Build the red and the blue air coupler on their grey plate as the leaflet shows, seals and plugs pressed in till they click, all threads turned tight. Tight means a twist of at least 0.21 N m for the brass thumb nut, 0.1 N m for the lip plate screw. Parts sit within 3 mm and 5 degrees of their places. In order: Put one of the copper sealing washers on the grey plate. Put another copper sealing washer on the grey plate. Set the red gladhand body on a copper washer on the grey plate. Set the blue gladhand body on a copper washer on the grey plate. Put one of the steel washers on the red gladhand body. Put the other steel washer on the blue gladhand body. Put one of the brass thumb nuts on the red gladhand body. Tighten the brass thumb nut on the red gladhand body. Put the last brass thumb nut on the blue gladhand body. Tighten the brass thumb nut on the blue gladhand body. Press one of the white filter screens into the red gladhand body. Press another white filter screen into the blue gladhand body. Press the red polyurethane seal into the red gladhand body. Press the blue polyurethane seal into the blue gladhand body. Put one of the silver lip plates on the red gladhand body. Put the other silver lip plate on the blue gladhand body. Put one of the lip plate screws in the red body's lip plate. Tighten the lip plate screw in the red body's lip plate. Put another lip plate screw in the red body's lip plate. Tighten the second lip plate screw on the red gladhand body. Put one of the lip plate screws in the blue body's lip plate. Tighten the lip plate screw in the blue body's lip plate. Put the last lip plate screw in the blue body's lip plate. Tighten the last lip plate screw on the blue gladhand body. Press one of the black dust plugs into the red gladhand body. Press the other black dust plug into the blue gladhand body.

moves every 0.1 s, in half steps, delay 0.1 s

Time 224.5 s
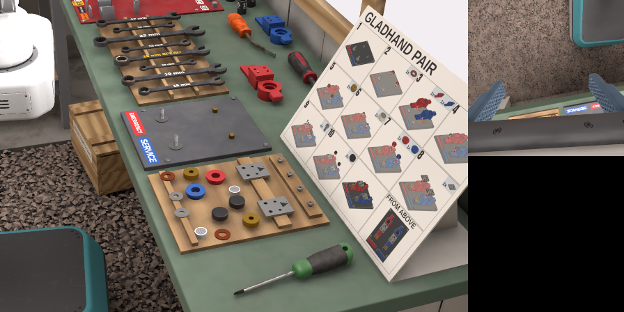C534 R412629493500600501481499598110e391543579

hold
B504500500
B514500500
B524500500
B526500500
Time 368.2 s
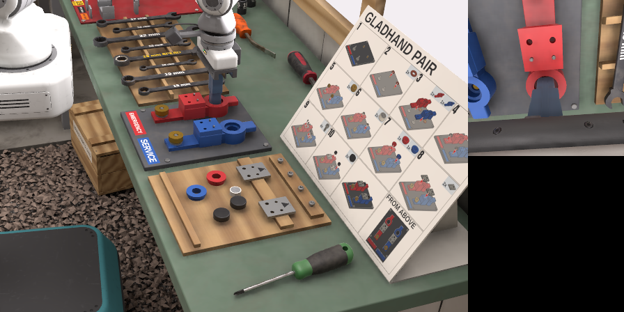C534 R501686567500600501467499594000e445555585

R506440441500488500500
R512458412500482500500
R516484392500476500527
R517498386498474500500
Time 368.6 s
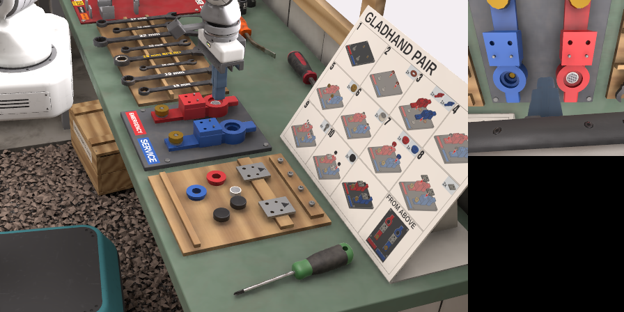C534 R503676550500600501455499589000e441554579

R516500384498474500500
R517500386498474500500
R516502384500474500500
R516500384500476500500
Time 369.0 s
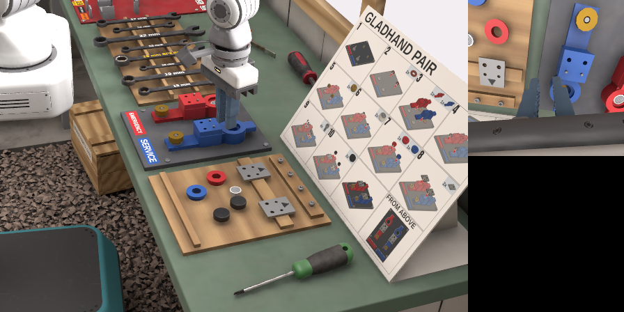C534 R507677526500600501439499579025e446561567

R515502386498476498500
R516512392498474498500
R514526401498476500500
R509540435498486500500
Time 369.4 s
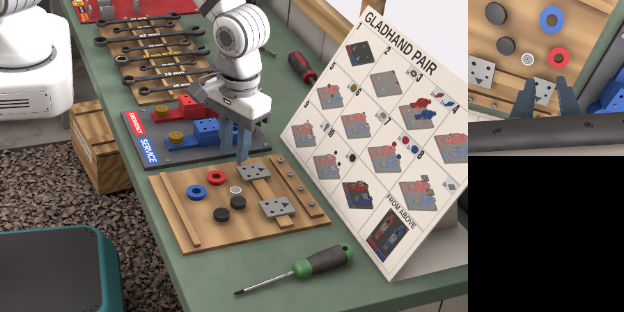C534 R510679503500600501426499567027e450571554

R504546472
R501532496
R500514500
R500504500
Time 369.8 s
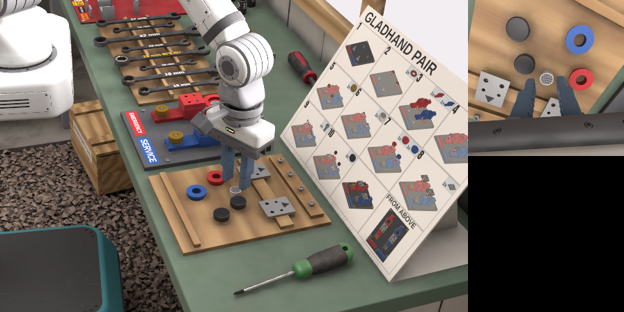C534 R511686499500600500424500565027e452575550

hold
hold
hold
R498510502
R498520502
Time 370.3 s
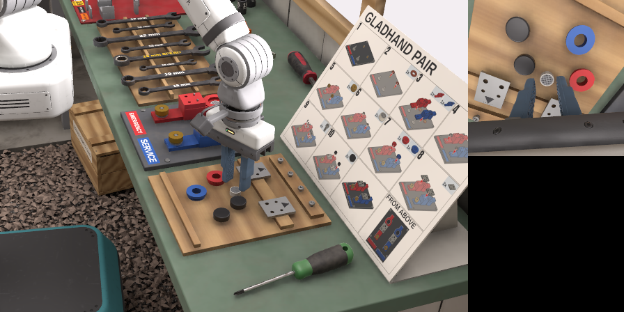C534 R511687500500600500424500565027e453576550

R500522502
R500516500
R500508500
hold
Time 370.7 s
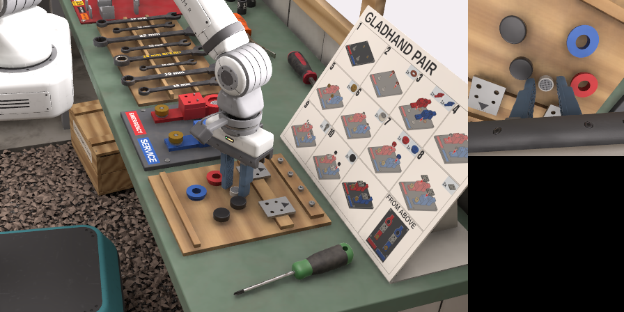C534 R510690500500600500424500565027e454577550

hold
R500498500500500500488
hold
hold
R500500500
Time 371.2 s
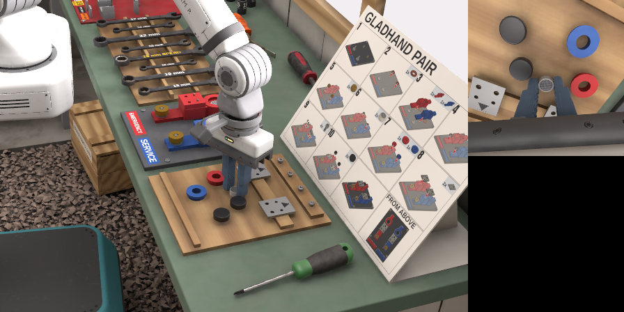C534 R511690500500600500424500565019e454577550

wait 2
R500488500
R500472502
R499446506
R498428519500502500500
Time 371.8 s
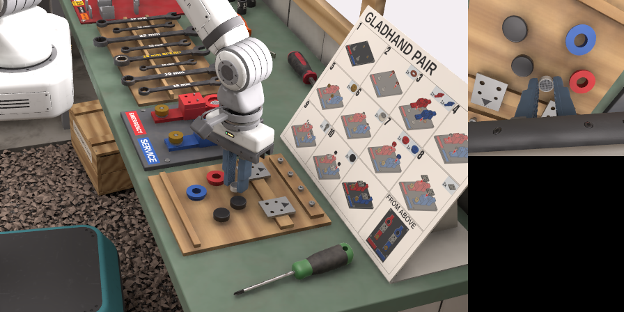C534 R511686500500600500424500565019e453576550

R498436547502514500500
R498458578502528500500
R498482595500536502500
R496494599500536502500
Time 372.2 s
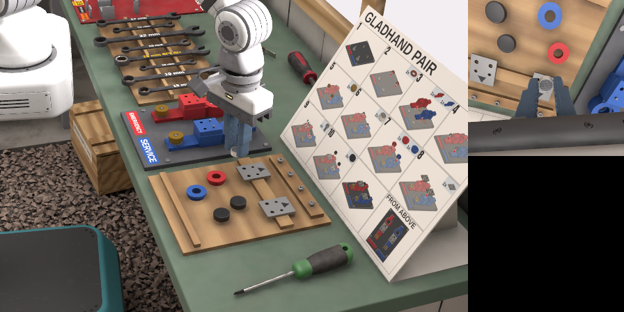C534 R510675512501600500434500575019e448567558

R497500601502534500500
R497502601502534500500
R496508599502536500500
R498516588500534500500
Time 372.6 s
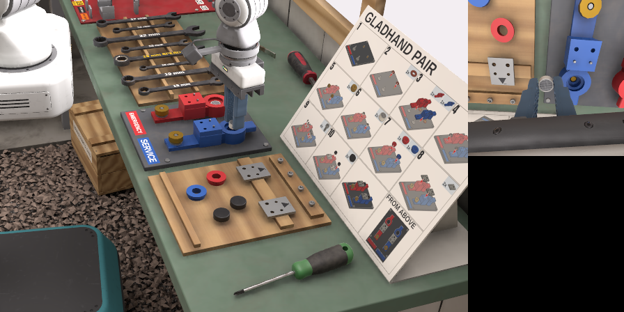C534 R509676535500600500458500591019e446559572

R498526558500520500500
R498532527502508500500
R500528508
R500514502
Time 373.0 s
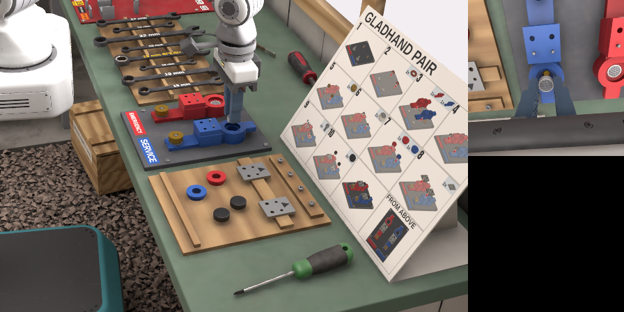C534 R509681543500600501468499595019e448560574

hold
R500500498
hold
hold
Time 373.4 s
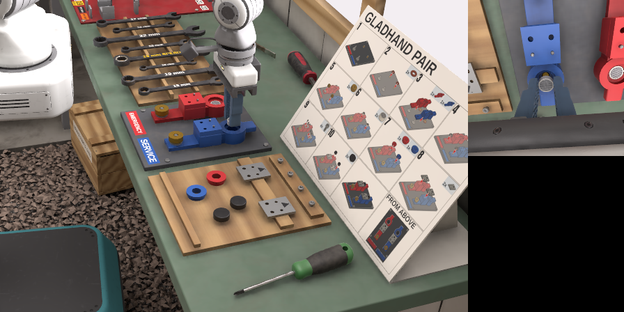C534 R509682543501600501467500595019e448560574

hold
R500500500
R500502500
R500504500
R500508500
R500512500
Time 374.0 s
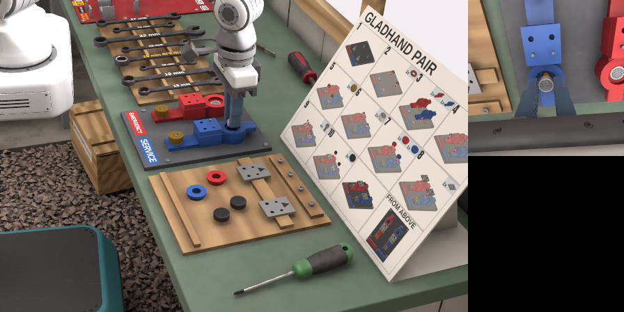C534 R509683543501600501467500594019e449560574

R500512500
R500512500
hold
hold
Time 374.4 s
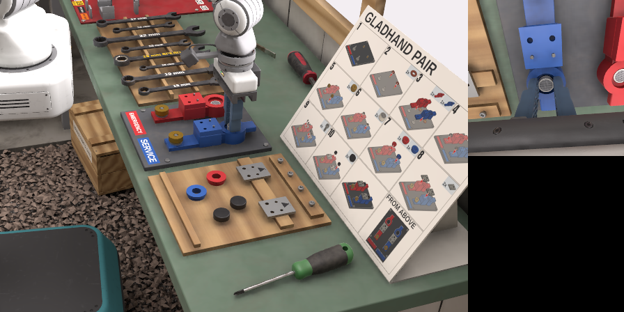C534 R509685543500600501467500594019e450561573

R500504500500500500510
R500504500500500500507
hold
hold
hold
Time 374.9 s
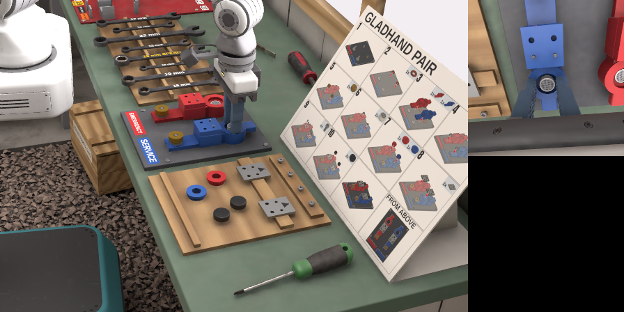C534 R509685543500600500467500594025e450561573

R498500502
R498494502
R498490502
hold
hold
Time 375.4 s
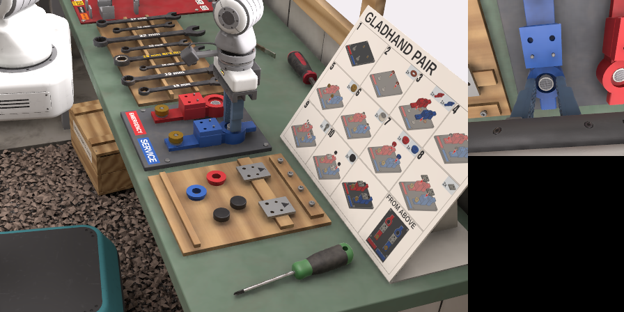C534 R509683543500600501467500594026e449560573

R500500500500500500474
hold
hold
hold
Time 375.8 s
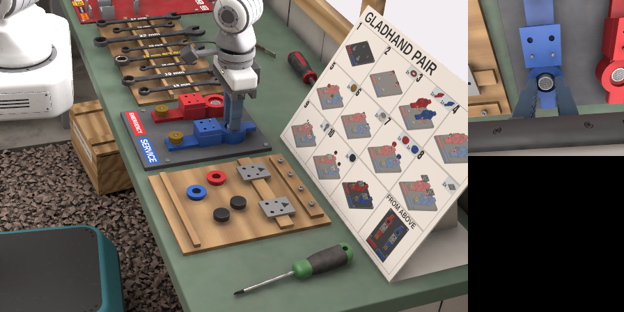C534 R509683543500600501467500594013e449560573

hold
hold
hold
R500504500
